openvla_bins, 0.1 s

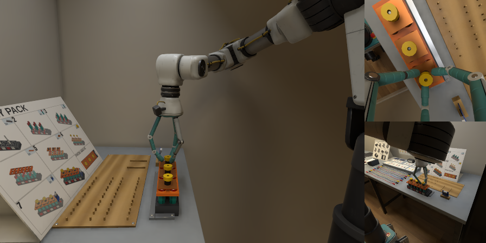R -46 121 658, -5 98 21, -60 -19 77, 26, tips 0 -18 198, 18 9 199, -17 9 199. Base. Camera 351, 5 -98 -21

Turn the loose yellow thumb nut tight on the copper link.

128 128 128 130 87 119 37 128 128 128 128 128 128 128 128 128 128 128 128
